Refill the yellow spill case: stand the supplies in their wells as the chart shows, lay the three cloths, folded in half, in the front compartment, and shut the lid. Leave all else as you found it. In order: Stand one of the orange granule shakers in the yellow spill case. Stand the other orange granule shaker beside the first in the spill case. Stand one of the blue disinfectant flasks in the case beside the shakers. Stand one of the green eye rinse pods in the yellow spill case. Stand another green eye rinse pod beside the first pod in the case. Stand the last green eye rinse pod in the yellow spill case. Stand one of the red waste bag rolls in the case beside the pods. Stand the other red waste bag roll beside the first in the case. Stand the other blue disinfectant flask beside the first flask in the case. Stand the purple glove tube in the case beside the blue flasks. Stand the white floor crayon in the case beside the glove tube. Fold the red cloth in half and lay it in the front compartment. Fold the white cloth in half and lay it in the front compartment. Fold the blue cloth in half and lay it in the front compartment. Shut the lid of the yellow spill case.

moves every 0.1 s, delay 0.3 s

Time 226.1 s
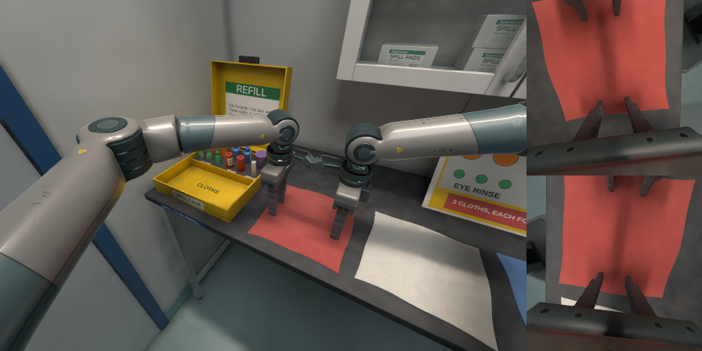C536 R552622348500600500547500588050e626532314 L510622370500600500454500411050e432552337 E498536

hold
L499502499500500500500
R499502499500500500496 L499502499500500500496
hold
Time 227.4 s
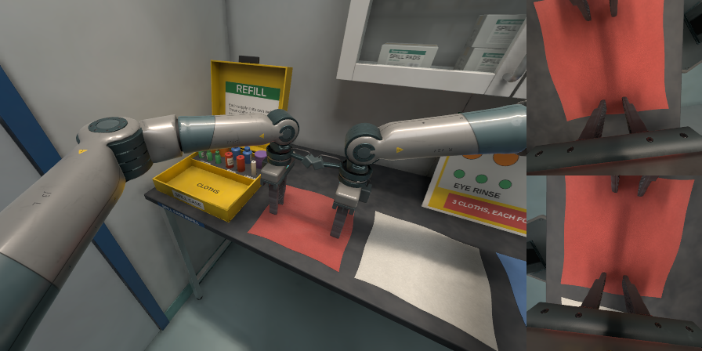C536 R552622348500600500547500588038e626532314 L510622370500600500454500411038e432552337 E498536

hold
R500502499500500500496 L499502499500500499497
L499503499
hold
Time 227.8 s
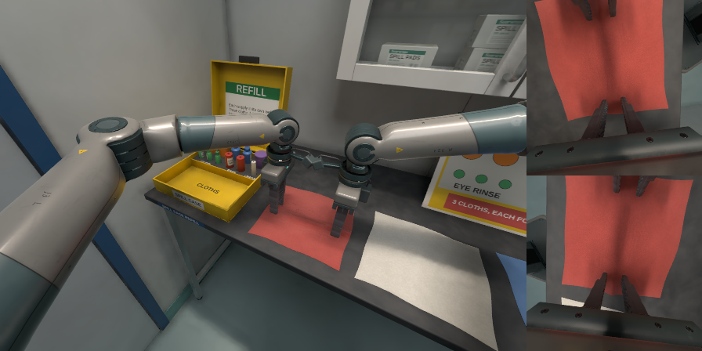C536 R552622348500600500547500588033e626532314 L510622370500600500454500411032e432552337 E498536

hold
R500501500500500500495 L499502500500500500496
R500502500
L499502500500500500497
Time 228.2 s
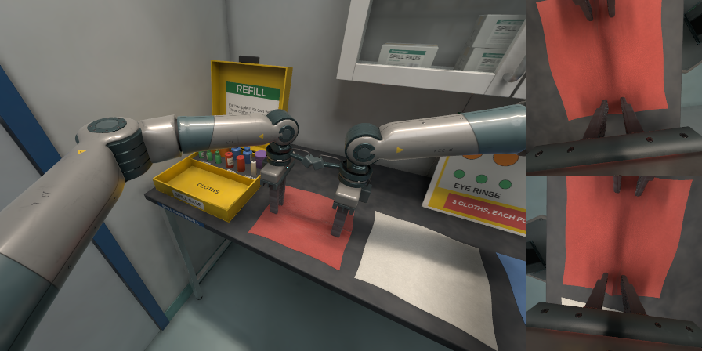C536 R552622348500600500547500588030e626532314 L511622370500600501454501411029e432552337 E498536

hold
R500502499500500500495 L499503499500500500497
hold
hold
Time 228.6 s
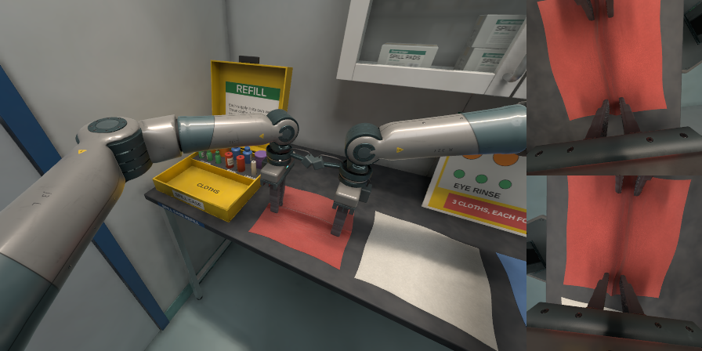C536 R552622348500600500547500588025e626532314 L511622370500600500454500411024e432552338 E498536

L499502499
R499502499500500500496 L499502499500500500496
hold
L499503499500500500497
hold
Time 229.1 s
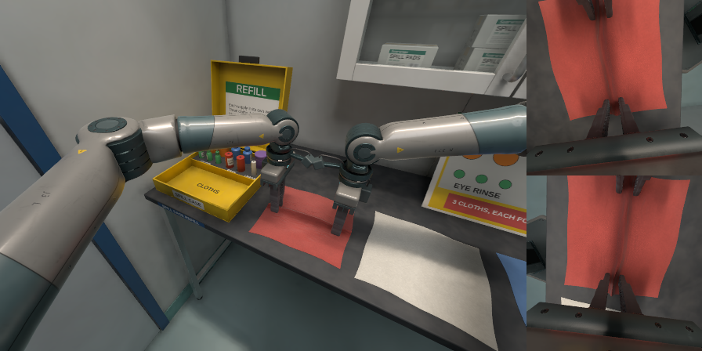C536 R552622348500600500547500588018e626532314 L511622370500600501454501411018e432552337 E498536

R500502499500500500495 L499502499499500500497
hold
hold
L499503499
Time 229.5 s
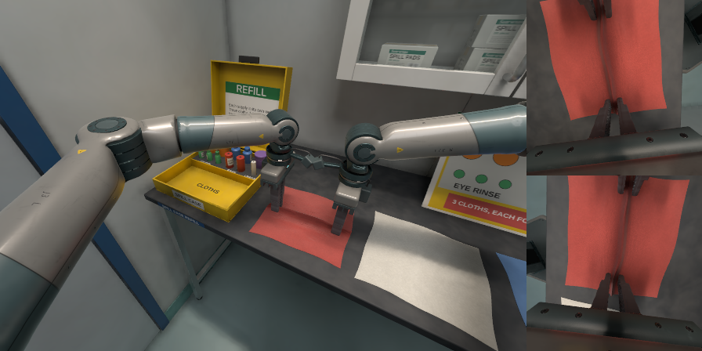C536 R552622348500600500547500588013e626532314 L511622370500600501454501411013e432552337 E498536

R500502499500500499496 L499503499500500500496
hold
L498503498
hold
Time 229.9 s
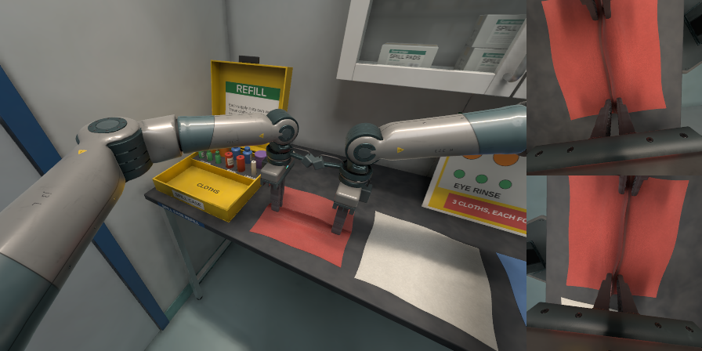C536 R552622348500600500547500588009e626532314 L511622370501600500454501411008e432552337 E498536

R500502499500500500497 L498502498500500501497
hold
R500502499500500500504 L499502499500500501504
hold
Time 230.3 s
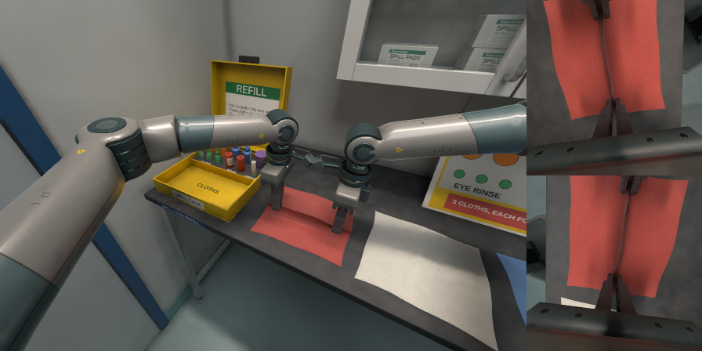C536 R552622348500600500547500588003e626532314 L511622370501600501454501411003e431552337 E498536

R500502499500500500497 L499503499500500500497
hold
hold
L498502499
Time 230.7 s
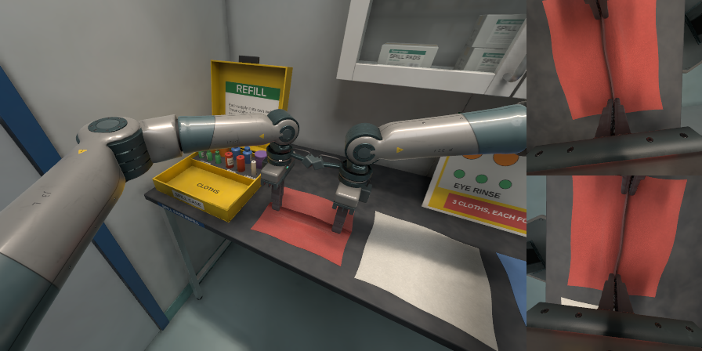C536 R552622348500600500547500588002e626532314 L511622370500600501454501411002e432551337 E498536

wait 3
L499503499
hold
hold
R500500499 L499500499
R500497499 L499498499
R499493499 L499493499
R499487499 L499488499
R499482499 L498482498
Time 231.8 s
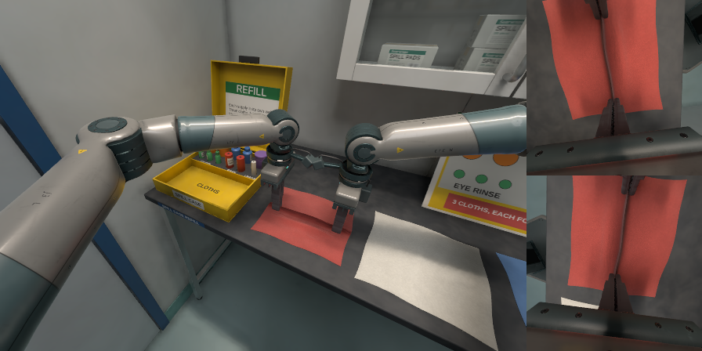C536 R552622348500600500547500588002e626532314 L511622370500600501454501411002e432551337 E498536

R499477499 L498477498499501500500
R499474499 L499474498
R499470499 L499470499
R499466499 L500466500
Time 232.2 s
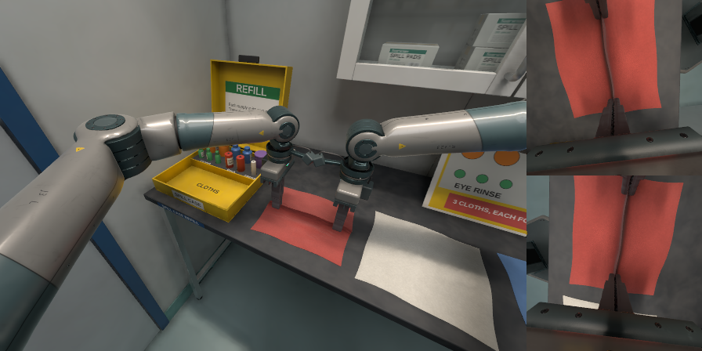C536 R552619348500600500547500588002e626530312 L510619370500600501454501411002e431549337 E498536

R499463499e498482494 L499463499
R499460499e496480494 L499460499
R499458499 L499459499
R499458499 L499458499
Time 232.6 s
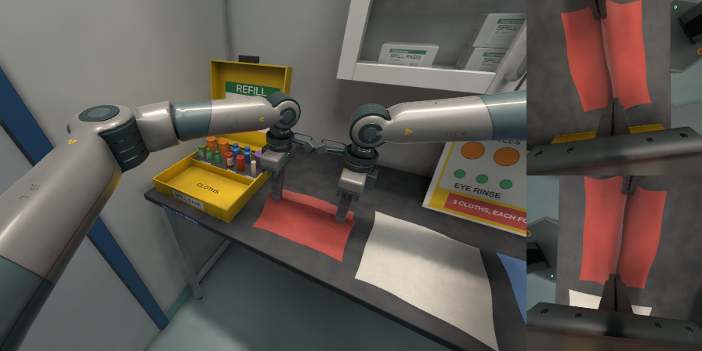C536 R552611348500600500547500588002e626527311 L510611370500600500453500412002e432545336 E498536

R499459499 L499458499
R498459500 L498459499
R495461500 L496461500
R490466501 L491467501
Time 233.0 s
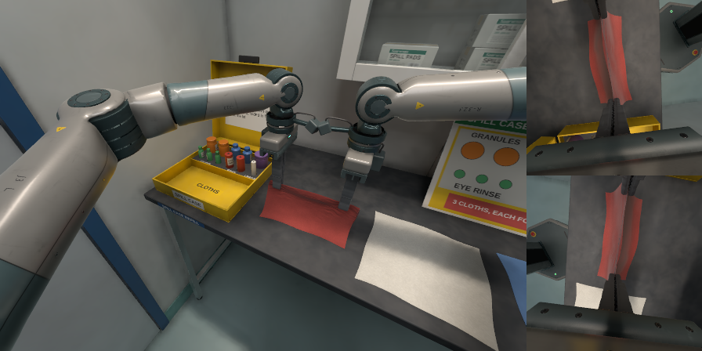C536 R552599348500600500547500588002e626521308 L510599370500600500453500412002e433538335 E498536

R485471502499500499500e484483504 L486472502
R478479503 L478479504499501500500
R471485505 L471485506
R465492506 L465491507
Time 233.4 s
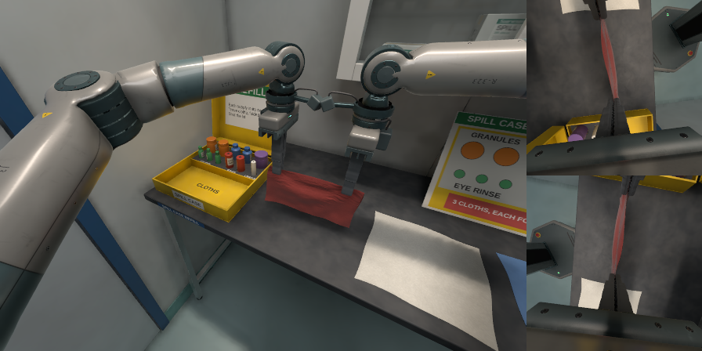C536 R550587348500600500547500588002e625516307 L510587370500600500453500412002e433532334 E498536

R462495507501501500500 L462495508
R460497507 L460497508
R459498507 L460498508500501501500
R459499507e463494518 L459499508
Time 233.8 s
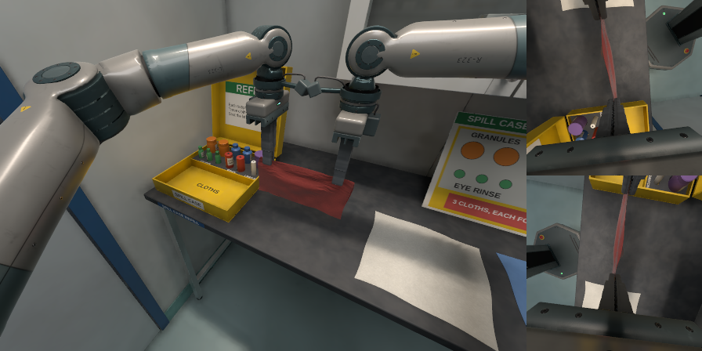C536 R543581350501600499547500588002e617511310 L502581372500600499452499412002e428529333 E498536

R458499507 L459499509
R459499508500501500500 L459499509
R458498508 L459498509500501500500
R459499509 L459499510
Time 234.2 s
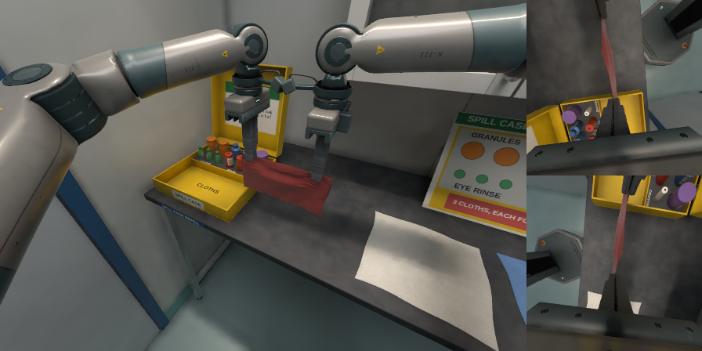C536 R529581353501600500548500588002e604508317 L489581375500600499452499412002e417530331 E498536

R459499509 L460499510
R460500510 L460500511
R461500511 L461500512
R461500513 L461500513
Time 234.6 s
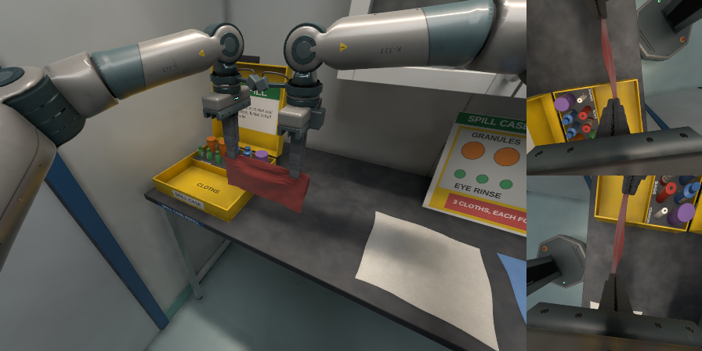C536 R516580356501600499548500588002e592508322 L476581379500600499451499413002e409531329 E498536

R462501514e460503511 L461500514
R462502514 L462500515
R462502514 L462501515
R462501514 L462501515501500501500
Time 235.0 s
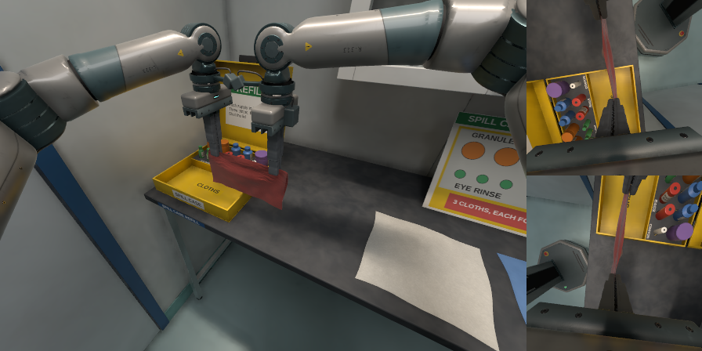C536 R504581360501600499548500588002e580508326 L464581383500600499451499413002e402532327 E498536

R462501515 L462501515
R462501515 L462501515
R463501514 L464501514
R466501513 L466501513
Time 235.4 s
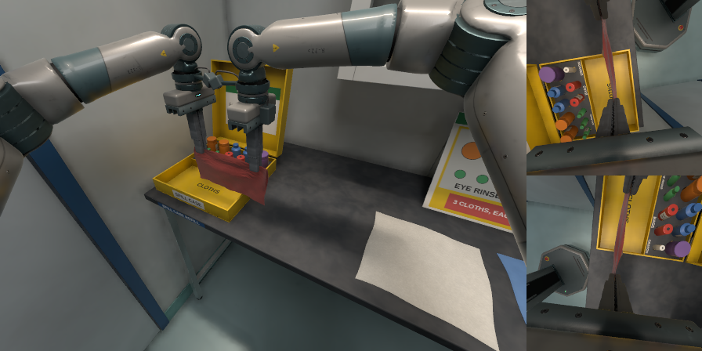C536 R494581364501600499548500587002e570509328 L453581387500600499451499413002e399533326 E498536

R469501512 L469501512
R473501511 L473500511
R476501509 L476500510
R480500508 L480500508
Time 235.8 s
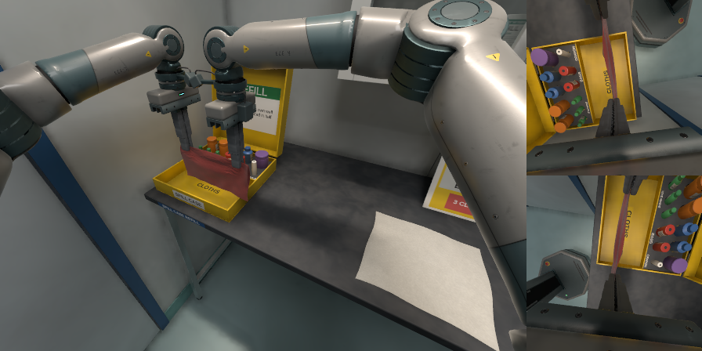C536 R481582369501600499548500588002e554513330 L441582393500600499451499413002e394534324 E498536

R484500506 L483500506
R487499504 L487499504
R491499503 L491499503
L495499501
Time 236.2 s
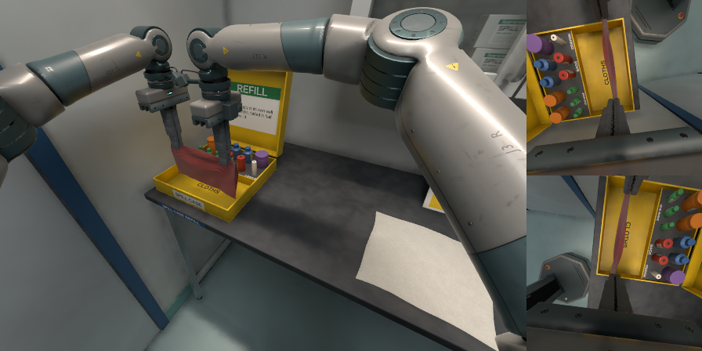C536 R474583372501600499548500588002e548515331 L434582396500600499451499413002e394534324 E498536

hold
R500499500
hold
hold
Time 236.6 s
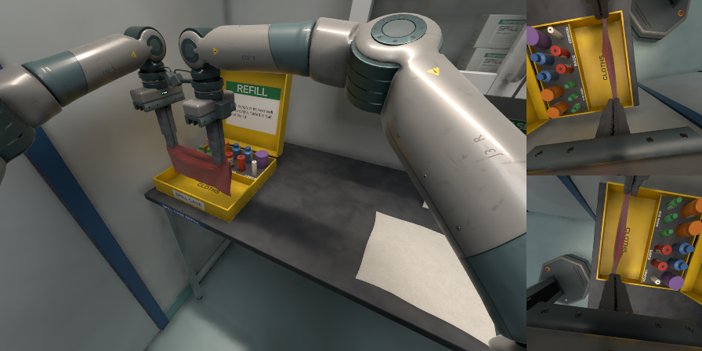C536 R470583374501600499548500588002e543516331 L430583397500600499451499413002e393535323 E498536

hold
hold
hold
R502499498 L502498499
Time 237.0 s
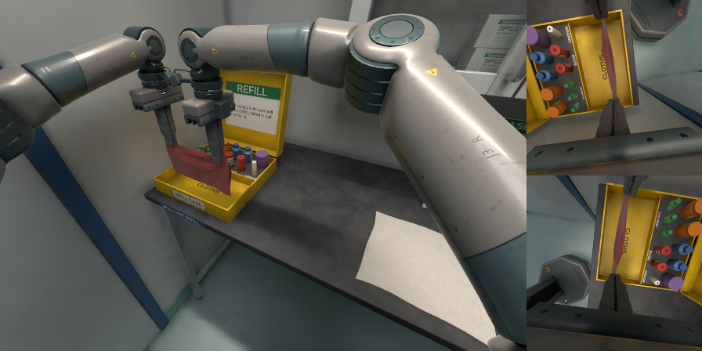C536 R470583374501600499548500588002e543516331 L430583397499600499451499413002e393535323 E498536

R503499498 L503498499
hold
hold
hold
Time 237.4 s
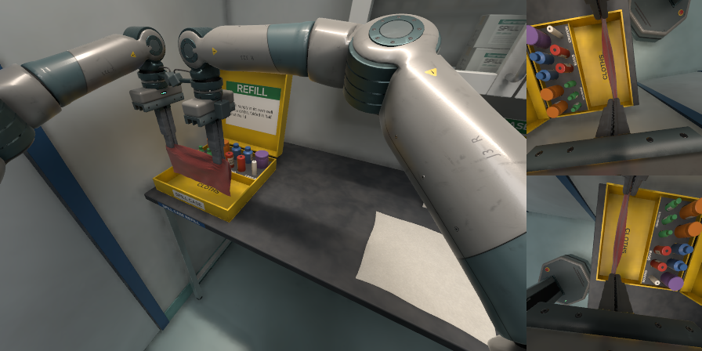C536 R470583374501600499548500588002e543516331 L430583397500600499451499413002e393535323 E498536

hold
R501500498 L500500498
R500502497 L500501496
R499504495500501501500 L499503494
R498505494 L498505493500500499500
R497507492 L497507491
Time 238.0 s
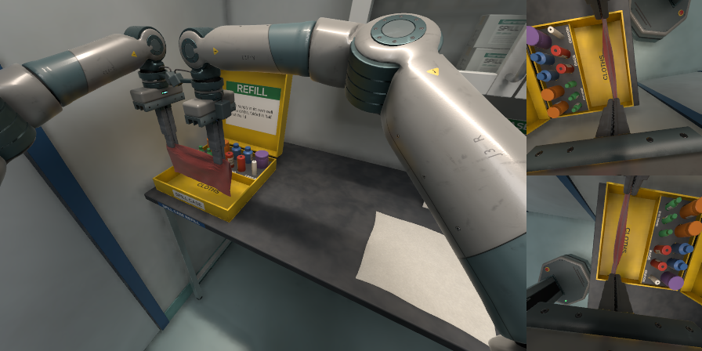C536 R470583374501600499548500588002e543516331 L430583397500600499451499413002e393535323 E498536

R497508490 L496508490
R496510488 L495509488
R495511487 L495510487
R495512487501500501500 L495511486
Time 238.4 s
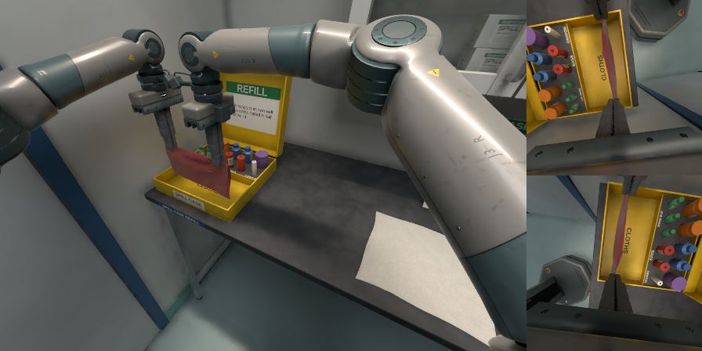C536 R469584373500600499549500587002e544516331 L429584396500600500451500413002e390536322 E498536

R496512489 L495512487
R498513494 L498512492
R501513500e498506502 L500513497
R504513505 L504513503
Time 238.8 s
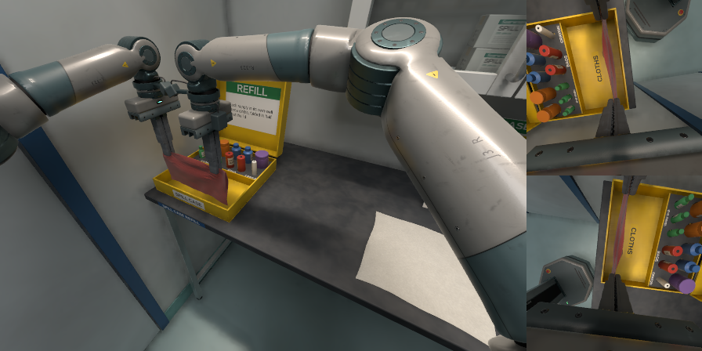C536 R467589369500600500549500587002e544517331 L427588392500600500451500413002e384538320 E498536

R506512509 L506513507
R508511511 L508511510
R509510513 L509510512
R510509513 L509509513
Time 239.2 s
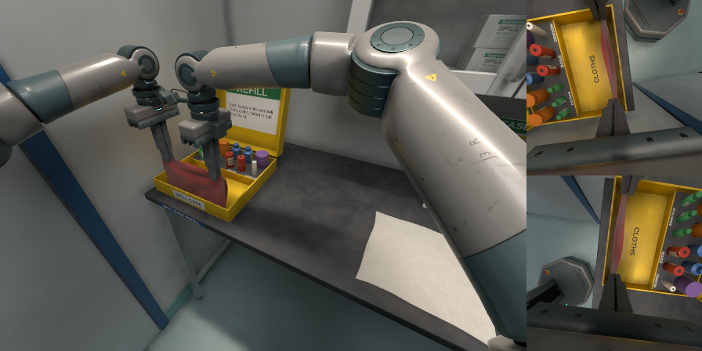C536 R467592369500600500549500587002e545518332 L427592391501600499451500413002e384540319 E498536

R510509514 L509508514501500500500
R509508514 L509508514
R509509513 L509508514
R509510513 L510509513
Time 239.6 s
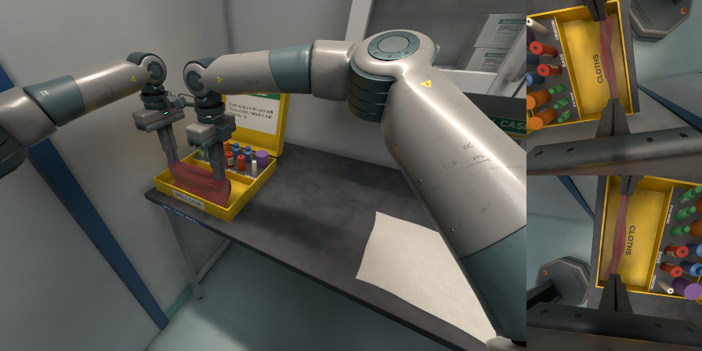C536 R470596373499600500549500587002e546521333 L429596395501600499451499413002e388542323 E498536

R509510513 L509510513
R509511513 L509511513
R508511512 L509512513
R508512512 L508512512
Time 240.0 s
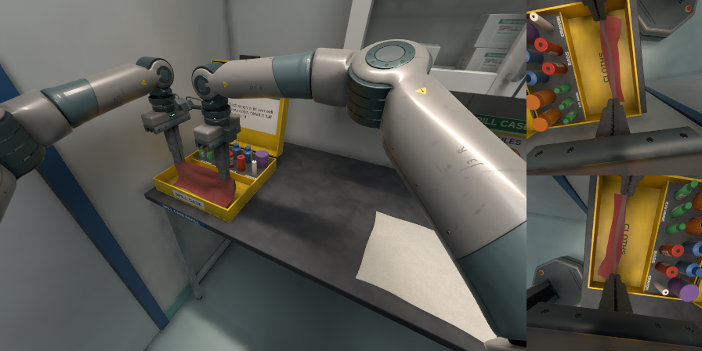C536 R472599377499600500549500587002e546523334 L432599399501600500451500413002e392543325 E498536

R508512512 L508512512
R508513511 L508512511
R508513511 L508513511
R508514510 L508514510
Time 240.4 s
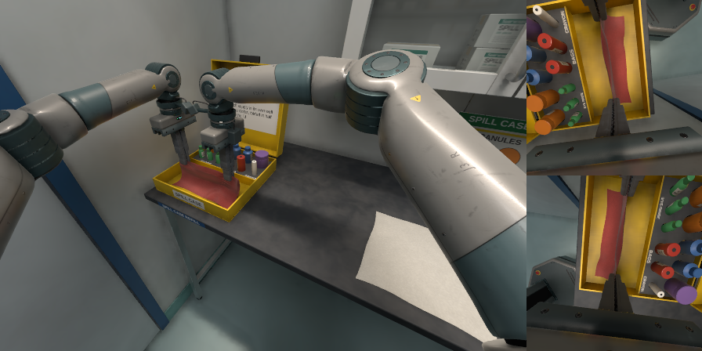C536 R475603382499600500549500587002e546527336 L434603404501600500451500413002e398546328 E498536

R507514510 L507514510
R507514510 L507514509
R507514509 L506514508
R506515508 L506515508
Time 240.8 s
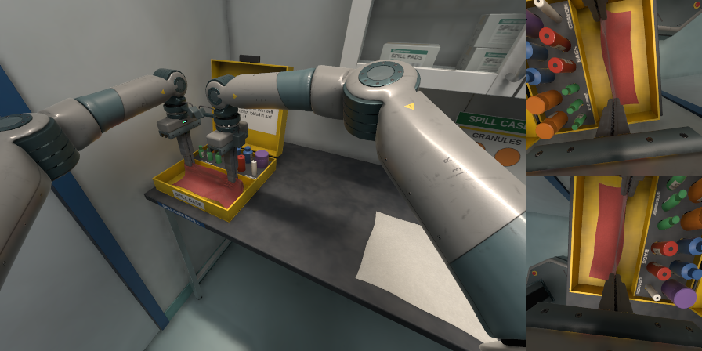C536 R477608386499600500549500587002e547531337 L436608408501600500451500413002e403548330 E498536

R506516507 L506516507
R505515507 L505515506
R504514505 L505514505
R504513504 L504512504
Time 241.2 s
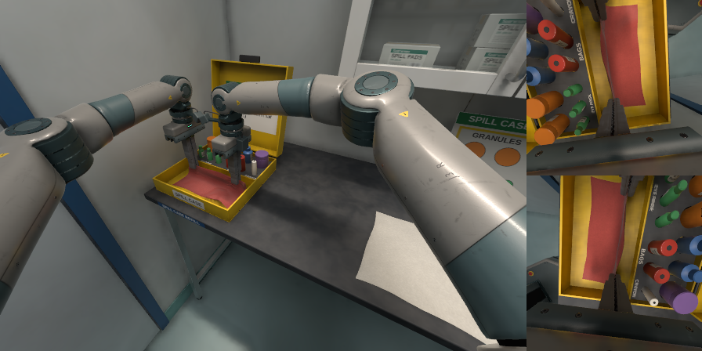C536 R478613389499600500549500587002e547535338 L438613411501600500451500413002e407551332 E498536

R503511503 L503511503
R503508502 L502508502
R502506501 L502507501
hold
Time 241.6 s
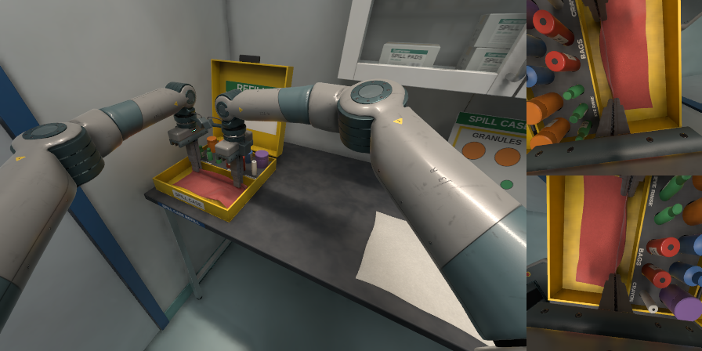C536 R479617390499600500549500587002e547537338 L439617413501600500451500413002e409553333 E498536

hold
R501500499
hold
hold
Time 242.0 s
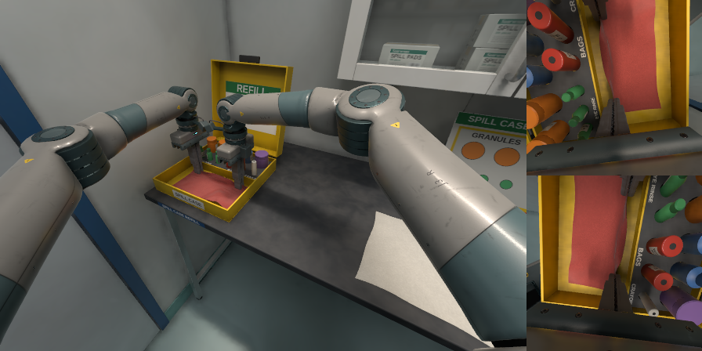C536 R480620391499600500549500587002e546539338 L440620414501600500451500413002e411554333 E498536

hold
hold
hold
Le506497502
Le506491501
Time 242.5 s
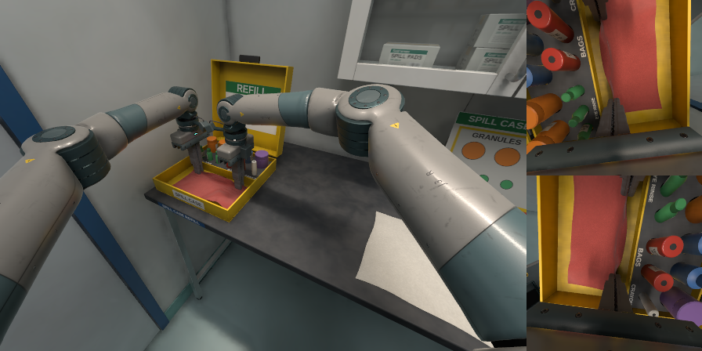C536 R480620392499600500549500587002e546539338 L440620414501600500451500413002e411554333 E498536

Le507487501
Le508485501
Le509484501
Le510486502
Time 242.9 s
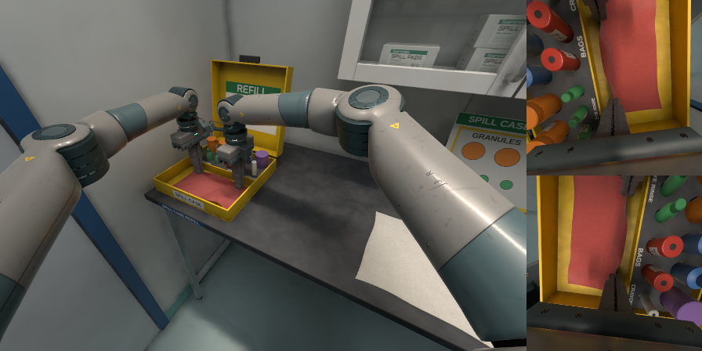C536 R480620392499600500549500587002e546539338 L440620414500600500451500413002e411552333 E498536

Le510486501
Le511486501
hold
hold
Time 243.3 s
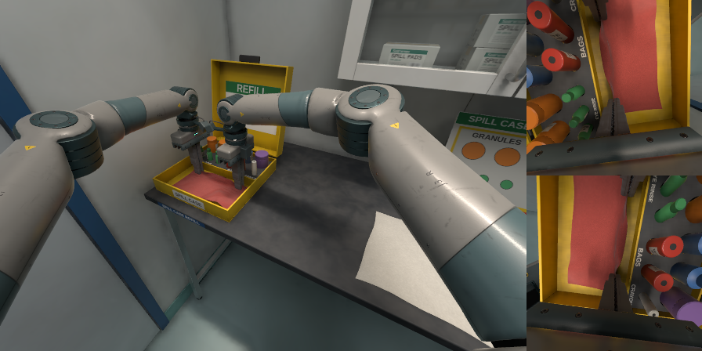C536 R480620392499600500549500587002e546539338 L440620414500600500451500413002e412546333 E498536

hold
hold
hold
R500497498 L501497498
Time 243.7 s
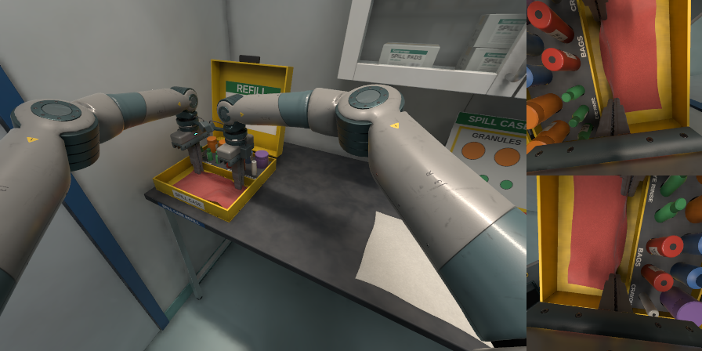C536 R480620392499600500549500587002e546539339 L440620414501600500451500413002e413543333 E498536

R500494497 L500495497
R499491496 L499491496
R499487495 L498487494
R498484494 L498483493
R498480493 L497480492
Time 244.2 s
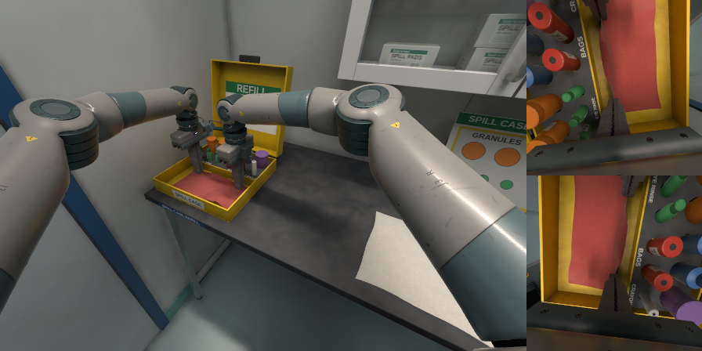C536 R480619391499600500549500587002e546538338 L440619414501600500451500413002e413542332 E498536

R497476491 L496476491
R496474490 L495474490
R496471489500500499500 L495471489
R496469489 L495469489
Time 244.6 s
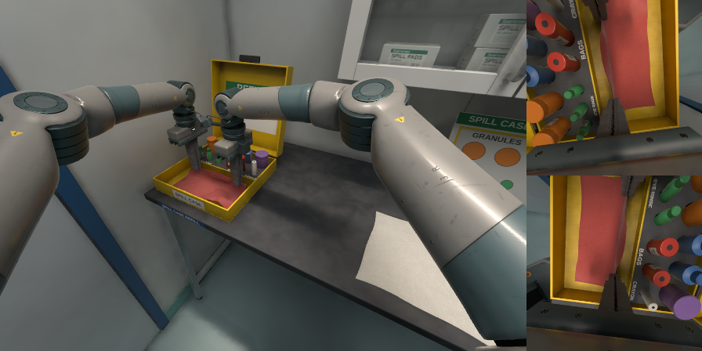C536 R479614390499600500549500587002e547536338 L439614412501600500451500413002e411539331 E498536

R495469488 L494469488e495482494
R494469487 L494468487
R494470485 L493470485
R493471484 L493470484
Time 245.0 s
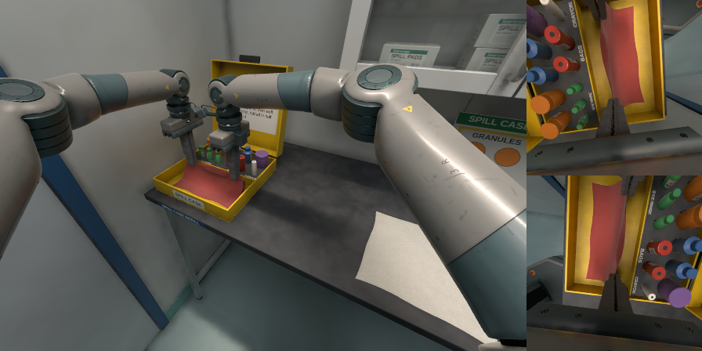C536 R477606387500600500549500587002e546531336 L437606409501600500451500413002e407534329 E498536

R492471483 L492471483
R492471483 L492471482
R492471482 L492471482
R492472482e493483492 L492471482
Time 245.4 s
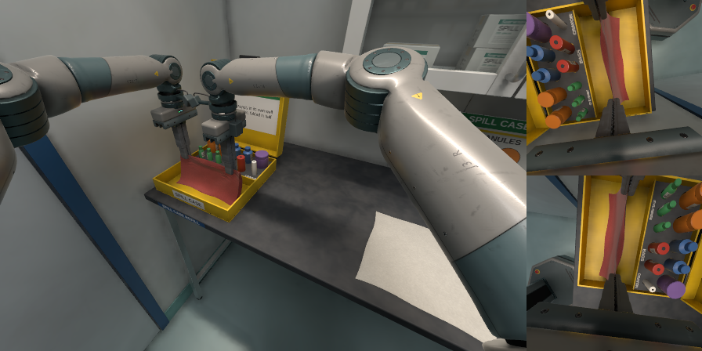C536 R475597383500600501549499587002e546525335 L435597405501600500451500413002e403527326 E498536

R491472481499500500500 L492471482
R491473482 L491473482
R491475481 L491475480
R490478480 L490479479
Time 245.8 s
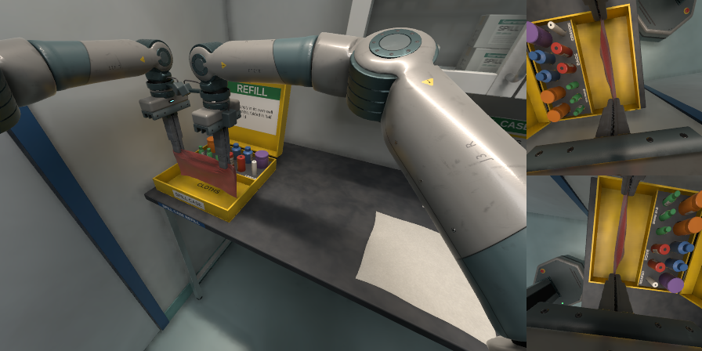C536 R472587377500600500549499587002e544518332 L431587399501600500451500413002e397520321 E498536

R489484477 L489484476
R488490474 L487490474
R486495472 L486494472
R486499472 L485498472
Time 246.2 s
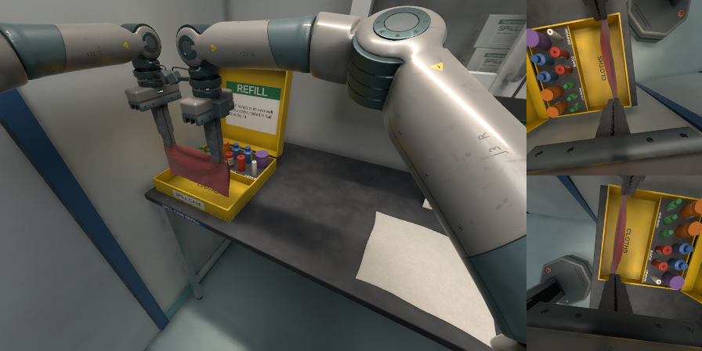C536 R469581372500600500549500587002e543514330 L429581394501600500451501413002e393517317 E498536

R487503475 L487503475
R490508479 L490508479
R493513485 L493513485
R497516489 L496515490
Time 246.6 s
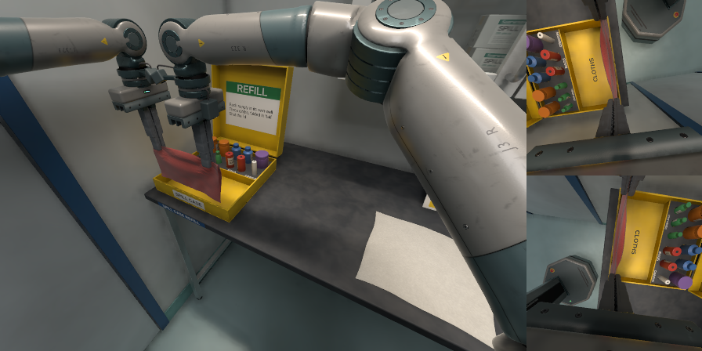C536 R464579363501600500549500587002e542511328 L424579385501600500451501413002e383515310 E498536

R499516493 L499516494
R500515495 L500515496
R500512497 L500512496e500504503
R500509498 L500509497
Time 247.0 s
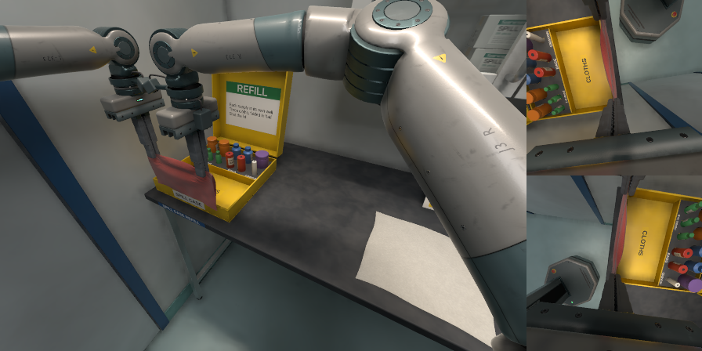C536 R462584359501600500549500587002e541512328 L421584382501600500451500413002e379516307 E498536

R500506498
hold
R501500499
L501499499
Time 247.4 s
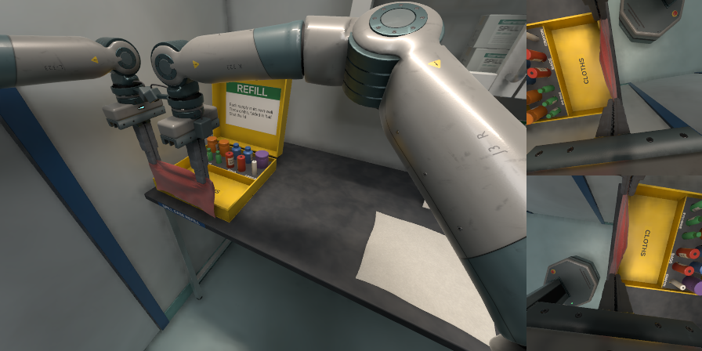C536 R461588359501600500549500587002e541513329 L421588381501600500451500413002e378517307 E498536

hold
hold
R501499499
hold
hold
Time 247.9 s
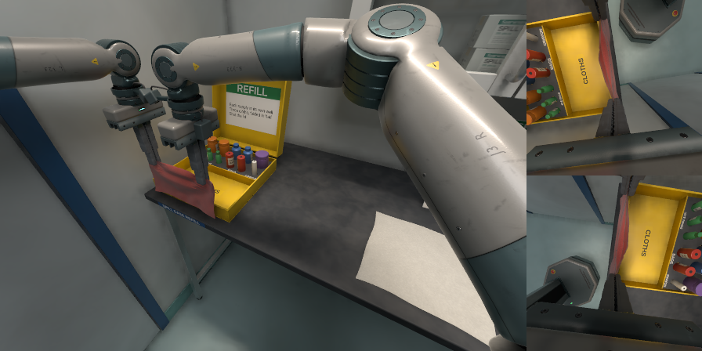C536 R461588359500600500549500587002e541514329 L421588381501600500451500413002e378517307 E498536

R502499500 L502499501500500501500
R503499502 L503499502
R505500505 L504499505
R506500507 L505500507
R507501509501500501500 L507500509
R508501511 L508501511
R509503513 L509502512
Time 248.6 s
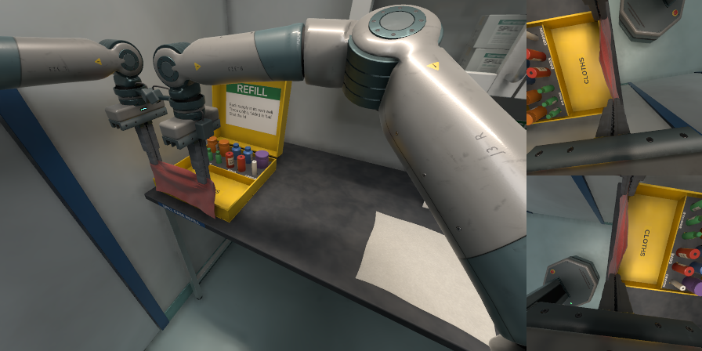C536 R462588360500600500549500587002e541514330 L422588382500600500451500413002e379517308 E498536

R510504514 L510504514
R510506514 L510506514
R510507514 L510508515
R510508514 L509508515
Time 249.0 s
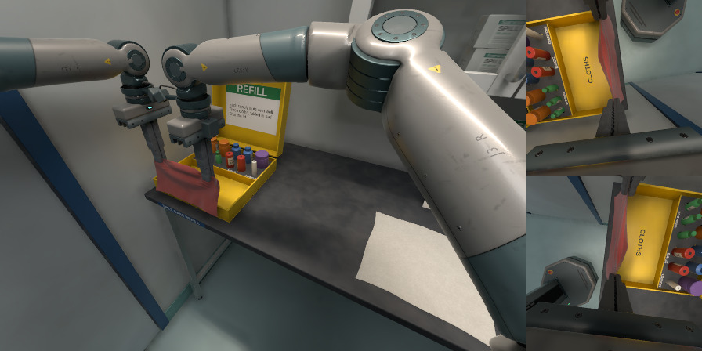C536 R465589364500600500549500587002e543515331 L424589387500600500451500413002e384518312 E498536

R510509514 L509509514
R510509515 L509509514501500501500
R509510514 L509509514
R509510513 L509510513
